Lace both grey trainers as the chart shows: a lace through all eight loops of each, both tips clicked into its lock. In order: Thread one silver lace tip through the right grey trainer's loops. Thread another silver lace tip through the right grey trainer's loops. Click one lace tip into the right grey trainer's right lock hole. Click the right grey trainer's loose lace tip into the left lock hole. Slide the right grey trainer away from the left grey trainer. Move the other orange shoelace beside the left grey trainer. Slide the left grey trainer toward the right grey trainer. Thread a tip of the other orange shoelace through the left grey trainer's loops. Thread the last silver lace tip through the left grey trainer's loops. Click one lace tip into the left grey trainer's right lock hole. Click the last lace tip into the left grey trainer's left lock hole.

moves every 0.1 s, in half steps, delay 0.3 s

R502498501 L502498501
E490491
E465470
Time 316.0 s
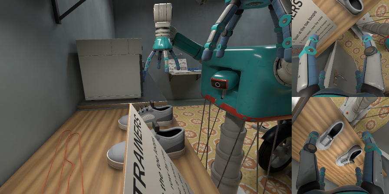C517 R518517407501600500514500401126t500427623i572500623m500572623r428500623e532474478 L545500315500600501486499599126t500573623i573500623m500427623r427500623e612464294

E431441
E400414
E383399
E385400
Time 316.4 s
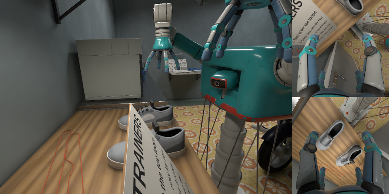C517 R518517408501600500514500401126t500427623i572500623m500572623r428500623e532474478 L545500316500600501486499599126t500573623i573500623m500427623r427500623e612463294

E404417
E438446
hold
hold
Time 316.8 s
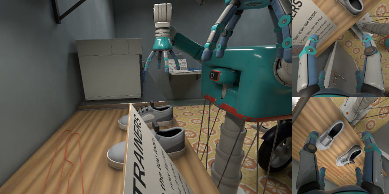C517 R518517408501600500514500401126t500427623i572500623m500572623r428500623e532474478 L545500316500600501486499599126t500573623i573500623m500427623r427500623e612463294

hold
hold
hold
hold
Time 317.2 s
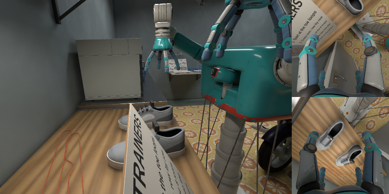C517 R518517408501600500514500401126t500427623i572500623m500572623r428500623e532474478 L545500316500600501486499599126t500573623i573500623m500427623r427500623e612463294

E499502
E489515
E470541
E444574
E420606
E403629
E394641
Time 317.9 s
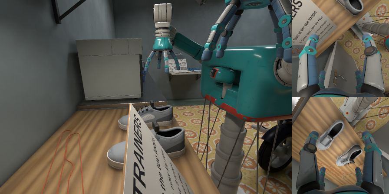C517 R518517408501600500514500401126t500427623i572500623m500572623r428500623e532474478 L545500316500600501486499599126t500573623i573500623m500427623r427500623e612463294

E396639
E408623
E429595
E456559
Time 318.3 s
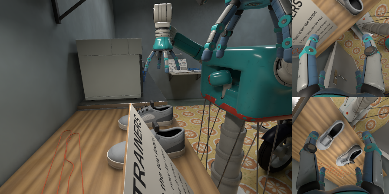C517 R518517408501600500514500401126t500427623i572500623m500572623r428500623e532474478 L545500316500600501486499599126t500573623i573500623m500427623r427500623e612463294

hold
hold
hold
hold
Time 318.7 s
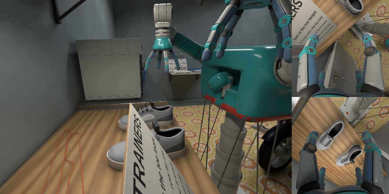C517 R518517408501600500514500401126t500427623i572500623m500572623r428500623e532474478 L545500316500600501486499599126t500573623i573500623m500427623r427500623e612463294

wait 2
E501499
E511497
E533492
E562485
E592477
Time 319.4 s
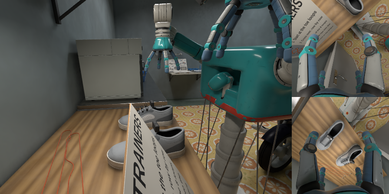C517 R518517408501600500514500401126t500427623i572500623m500572623r428500623e532474478 L545500316500600501486499599126t500573623i573500623m500427623r427500623e612463294

E619471
E641465
E657462
E665460
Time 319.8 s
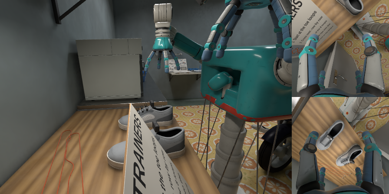C517 R518517408501600500514500401126t500427623i572500623m500572623r428500623e532474478 L545500316500600501486499599126t500573623i573500623m500427623r427500623e612463294

E666460
E658461
E643465
E621470
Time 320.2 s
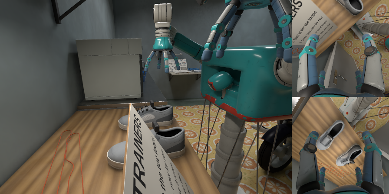C517 R518517408501600500514500401126t500427623i572500623m500572623r428500623e532474478 L545500316500600501486499599126t500573623i573500623m500427623r427500623e612463294

E593477
E562485
hold
hold
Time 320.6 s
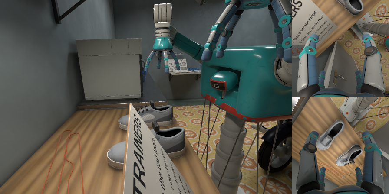C517 R518517408501600500514500401126t500427623i572500623m500572623r428500623e532474478 L545500316500600501486499599126t500573623i573500623m500427623r427500623e612463294

hold
hold
hold
hold
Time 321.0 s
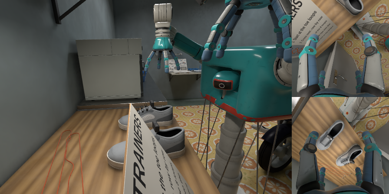C517 R518517408501600500514500401126t500427623i572500623m500572623r428500623e532474478 L545500316500600501486499599126t500573623i573500623m500427623r427500623e612463294

hold
Li501500499r499500499
Li507500497r493500497
Li514500493r486500493
Li516500491r484500491
Li516500489r484500489
hold
Li507500494r493500494
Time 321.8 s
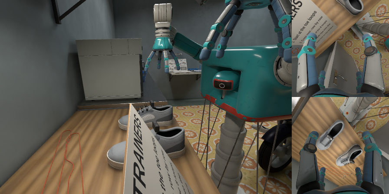C517 R518517408501600500514500401126t500427623i572500623m500572623r428500623e532474478 L545500316500600501486499599126t500573623i582500619m500427623r418500619e612463294

hold
hold
B500500497
B501500488
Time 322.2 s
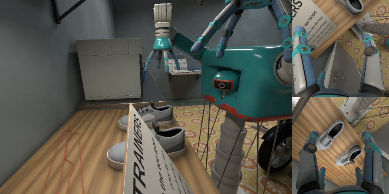C517 R518517408501600500514500401126t500427623i572500623m500572623r428500623e532474478 L545500316500600501486499599126t500573623i594500610m500427623r406500610e612463294

B502500474
B502499460
L499496501 B502498449
R500498503 B503497440
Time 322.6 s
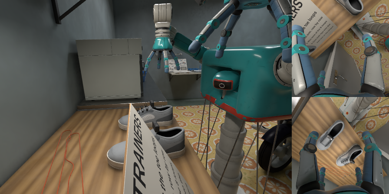C517 R517517408501600500513500401126t500427623i572500623m500572623r428500623e532474478 L544500316500600501487499599126t500573623i596500608m500427623r404500608e611464294

L499498502 B504496432
B504494427
L499498502 B504491426
B505489429
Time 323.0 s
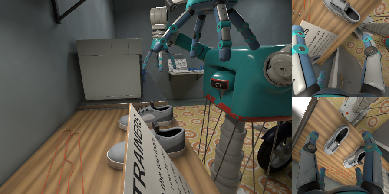C517 R515517422501600500499500400126t500427623i572500623m500572623r428500623e539474489 L528500326500600501501499600126t500573623i596500608m500427623r404500608e591463295

L502498501 B505486434
B505484439
B505482444
B505480453
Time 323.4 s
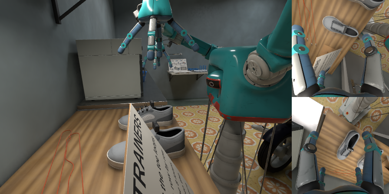C517 R514517446500600499474499404126t500427623i572500623m500572623r428500623e556474506 L503500351500600501526499596126t500573623i596500608m500427623r404500608e553463306

B505478462
L501498498 B505477474
B504476487
hold
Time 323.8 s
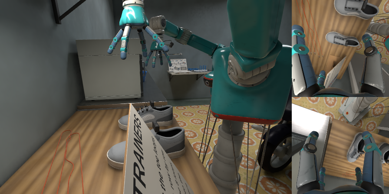C517 R517517459500600499460499408126t500427623i572500623m500572623r428500623e565474512 L492500367500600501540499592126t500573623i596500608m500427623r404500608e538463313

L507496495
R502496498
L500498500
hold
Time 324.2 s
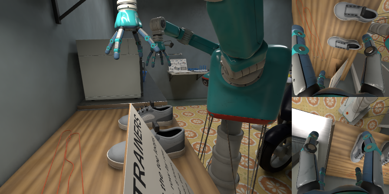C517 R517517464500600499456500410126t500427623i572500623m500572623r428500623e568474514 L488500372500600501544499590126t500573623i596500608m500427623r404500608e532463317

hold
R504502491499490504500 L495504493500504500500t500498500m500502500 B500500500
R504512480498476508500 L483516484500508500500t500490500m500510500e490520492
R507524467499456514500 L468532469500514500500t500488500m500512500
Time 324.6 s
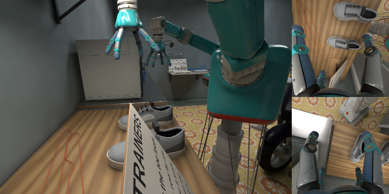C517 R517517464500600499456500410126t500427623i572500623m500572623r428500623e568474514 L488500372500600501544499590126t500573623i596500608m500427623r404500608e532463317

R508534451497438522500 L451548453500520500500t500489500m500511500
R508542444495428523500 L440558446500524500500t500492500m500511500
R510544441495422525500e490534510 L438560444500526500500t500494500m500511500
R511544439494420527500e490534508 L438560444500528502500t500495500m500511500
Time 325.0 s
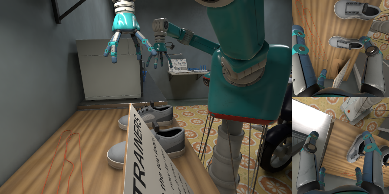C517 R518521458493600498478496402126t500427623i572500623m500572623r428500623e568477515 L483505368501600501551499586111t500562623i596500608m500438624r404500608e530468314

R509546440496420528500e489538506 L438560444500528502500t500495500m500511500
R506548442497422526500e487542503 L436562444498528500500t500494500m500511497
R506550444495430523500e485548501 L436562446498528500500t500492499m500512493
R500554453496446518500 L439558448500526502500t500492500m500512490
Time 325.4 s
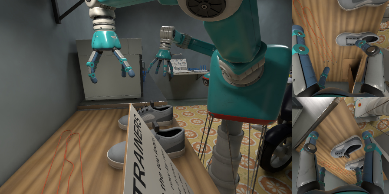C517 R519530447480597487529493405126t500427623i572500623m500572623r428500623e566483517 L471517358500600501565499576092t500555624i596500608m500449623r404500608e528472313

R494556462497464512500 L441558449500526502500t500492498m500512491
R491546474499482506500 L443560449500526502500t500492495m500511494
R493532486 L446566456500524502500t500490492m500511497
R497516495 L462576469500518500500t500488490m500510499
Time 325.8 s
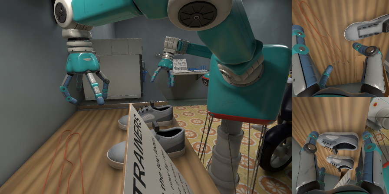C517 R519541435474592472573500431126t500427623i572500623m500572623r428500623e563492516 L457530346501600500579499562068t500546623i596500608m500464617r404500608e523476316

L478588481500510500500t500489493m500511500
L492596490500504502500t500492496m500505500
L499600496t500494499m500505500e484544499
L502596500t500495499
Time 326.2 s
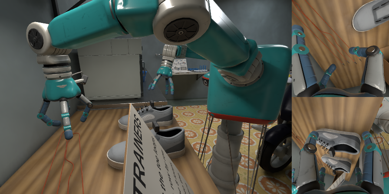C517 R518549431474591469578501437126t500427623i572500623m500572623r428500623e561498514 L445548336501600500588499547039t500531614i596500608m500478611r404500608e514483321

L502590500t500496500
L502564500t500494500
L504538499t500495500
L502516500t500495500
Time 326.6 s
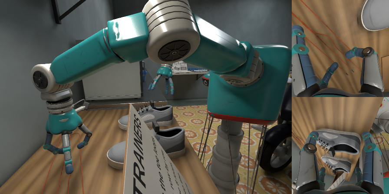C517 R518549431474591469578501437126t500427623i572500623m500572623r428500623e561498514 L444567335500600500588500547027t500524611i596500608m500484612r404500608e511490321

L502504500t500500499m500502499
Lt500498498i499500501m500505497r501500501
L502496498t500498500i501500500m500500499r499500500
Lt500498500i500500501m500502499r500500501
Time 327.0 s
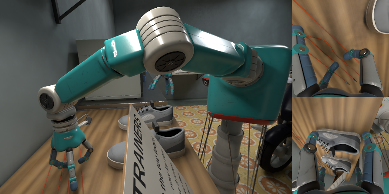C517 R518549431474591469578501437126t500427623i572500623m500572623r428500623e561498514 L444577336500600500588500547019t500517611i596500608m500485612r404500608e509495323

Lt500496498i495500504m500505497r505500504
L502494498t500499501i499500500m500498501r501500500
R502496498
hold
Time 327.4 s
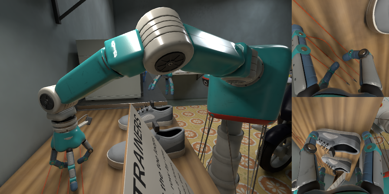C517 R518549431474591469578501437126t500427623i572500623m500572623r428500623e561498514 L445577336500600500588500547015t500516610i597500608m500487610r403500608e509494322

L502496500i501500499r499500499
Li501500500r499500500
Li501500500r499500500
R507502495
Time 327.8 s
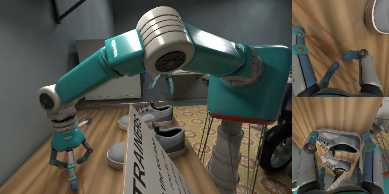C517 R518548431474591469578501437126t500427623i572500623m500572623r428500623e561498514 L445577335500600500588500547015t500515611i595500609m500486611r405500609e510494322

R515512487
R524532474t500505500i495500500m500495500r505500500
R530552464
R523564460t500504500i496500500m500496500r504500500
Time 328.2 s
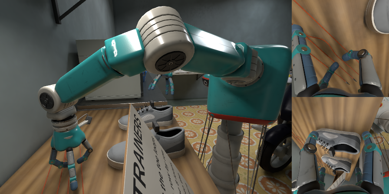C517 R518549431474591469578501437126t500427623i572500623m500572623r428500623e561498514 L445577336500600500588500547016t500515611i597500608m500485611r403500608e510494322

R506568464t500507502i490500503m500490503r510500503
R489568473t500501500i499500500m500499500r501500500
R482566478t500505502i490500502m500490502r510500502
R484554480t500498499i504500498m500504498r496500498e495528474
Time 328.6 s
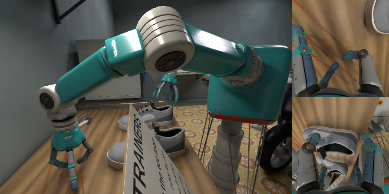C517 R523559424474591469578501437122t500432623i567500624m500567624r433500624e559503509 L445577336500600500588500547016t500515611i596500608m500485611r404500608e510494322

R489538485t500504501i494500501m500494501r506500501
R495520493t500497498i506500498m500506498r494500498
R501508496
Ri505500498
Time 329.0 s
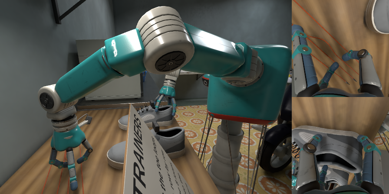C517 R520574419474591469578501437113t500436624i562500625m500562625r438500625e557512502 L445577336500600500588500547016t500515611i596500608m500485611r404500608e510494322

Ri502500499
Rt500508500i495500500m500496500r504500500
Rt500508500
Rt500505500i494500500m500495500r505500500
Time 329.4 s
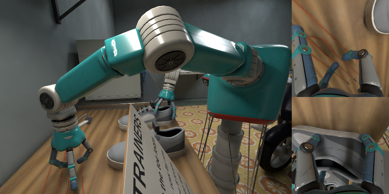C517 R520576418474591469578501437119t500434623i567500623m500566623r434500623e557513501 L445577336500600500588500547016t500515611i596500608m500485611r404500608e510494322

Rt500498500i495500500m500496500r504500500
Ri498500500m500496500r504500500
Ri500500501m500496500r505500500
Rm500495500r505500500
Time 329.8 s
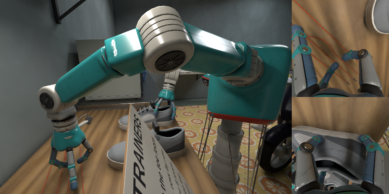C517 R520576418474591469578501437109t500439623i561500623m500561623r439500623e557513501 L445577336500600500588500547016t500515611i596500608m500485611r404500608e510494322

Rm500495500r505500500
Ri501500500m500495500r499500500
Rm500495500r499500500
Rm500495500
Rm500495500
Rt500515501i482500501m500483499r518500500
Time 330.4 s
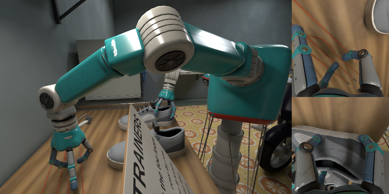C517 R520576418474591469578501437103t500436623i563500623m500553623r443500623e557513501 L445577336500600500588500547016t500515611i596500608m500485611r404500608e510494322

Rt500529500i462500499m500465494r537500496
Rt500538496i448500491m500453485r549500487
hold
Ri449500491
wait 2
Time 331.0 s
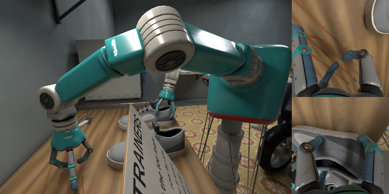C517 R520576418474591469578501437094t500441623i559500624m500548623r447500624e557513501 L445577336500600500588500547016t500515611i596500608m500485611r404500608e510494322

hold
hold
hold
R500494500
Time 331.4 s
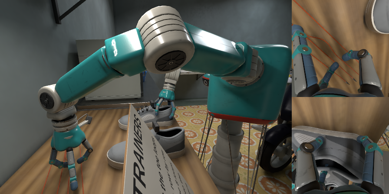C517 R520576418473592470578502437093t500442623i559500624m500548623r448500623e557512501 L445577336500600500588500547016t500515611i596500608m500485611r404500608e510494322

R498488502
R491482504500498500500
R485478511500496502500
R475482521498492502500
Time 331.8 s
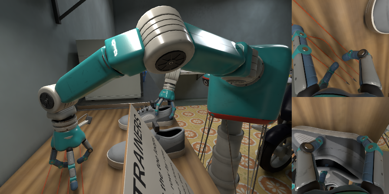C517 R520576418473592470578502437093t500442623i559500624m500548623r448500623e557512501 L445577336500600500588500547016t500515611i596500608m500485611r404500608e510494322

R467490528498490502500
R473504521500492502500
R487514512
R497514503499498504500
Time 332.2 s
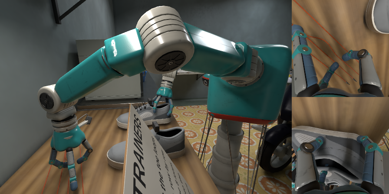C517 R516573421475592469580501439093t500442623i559500624m500548623r448500623e557512503 L445577336500600500588500547016t500515611i596500608m500485611r404500608e510494322

R500508500500500502500t500527499i460501496m501465491r536501493
R500504500t500509501i486500501m500487499r513500500
Rt500499500i501500500m500501500r499500500
Rt500498500i502500500m500502500r498500500
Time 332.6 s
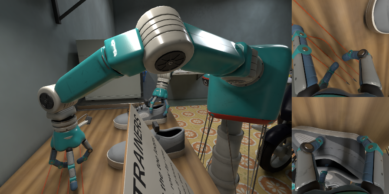C517 R512576424475591467582502443093t500442623i559500624m500548623r448500623e557514505 L445577336500600500588500547016t500515611i596500608m500485611r404500608e510494322

Rt500498499i503500500m500502500r498500500
hold
Rt500499500
Ri498500500
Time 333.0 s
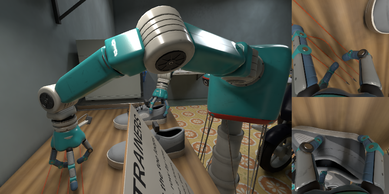C517 R512576424475591468582502443099t500439623i562500623m500551623r444500623e557514504 L445577336500600500588500547016t500515611i596500608m500485611r404500608e510494322

Rt500509501i497500500m500496500
Ri496500500m500495500
Rt500503500i496500500m500501500
Rt500507501i492500501m500491500r510500501
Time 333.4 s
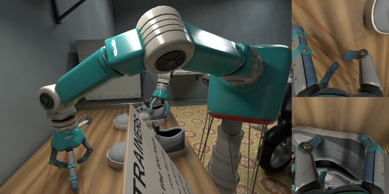C517 R512577424476591467582501443100t500438623i563500623m500552623r443500623e557514505 L445577336500600500588500547016t500515611i596500608m500485611r404500608e510494322

Rt500521500i472500501m500471496r529500498
Rt500534496i454500494m500456487r546500490
Rt500538495i449500491m500453484r550500487
hold
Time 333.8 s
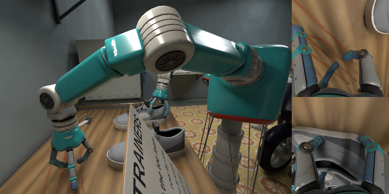C517 R512577424475591467582502443096t500441623i560500623m500550623r444500623e557514505 L445577336500600500588500547016t500515611i596500608m500485611r404500608e510494322

Rr548500487
Rt500537494
hold
hold
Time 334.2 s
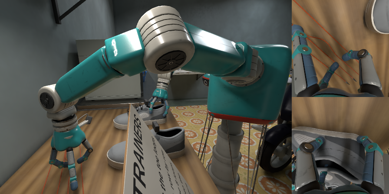C517 R512576424475591468582502442092t500443623i559500624m500548623r446500623e557514505 L445577336500600500588500547016t500515611i596500608m500485611r404500608e510494322

L503506505
L504516511
L506530520
L505540526
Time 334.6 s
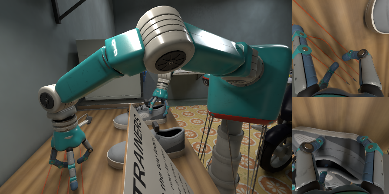C517 R512576424475591468582502442091t500443623i559500624m500548623r446500623e557514505 L445577336500600500588500547016t500515611i596500608m500485611r404500608e510494322

L506542522
L503538513
L503526507
L502514502
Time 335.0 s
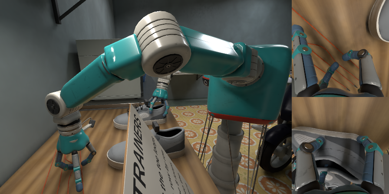C517 R512576424475591468582502442091t500443623i559500624m500548623r446500623e557514504 L446584340500600500588500547016t500515611i596500608m500485611r404500608e507497325

hold
hold
Lt500497501m500504501
Lt500496501
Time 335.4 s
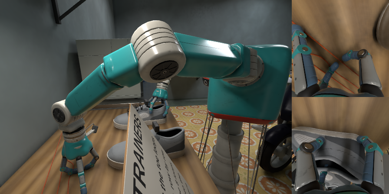C517 R512576424475591468582502442091t500443623i559500624m500548623r446500623e557514504 L446589341499600500588500547016t500514611i597500608m500485611r404500608e507499325

Lt500496501m500504501
Lt500496500m500505500
Lt500496500m500505500
Lt500496500m500505500
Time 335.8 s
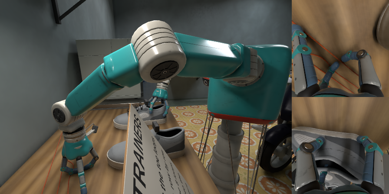C517 R512576424475591468582502442091t500443623i559500624m500548623r446500623e557514504 L446589342499600500588500547010t500511611i597500608m500488611r404500608e507499325

Lt500496501m500504501
Lt500496501m500504501
Lt500496501m500505502
Lt500497497m500506496
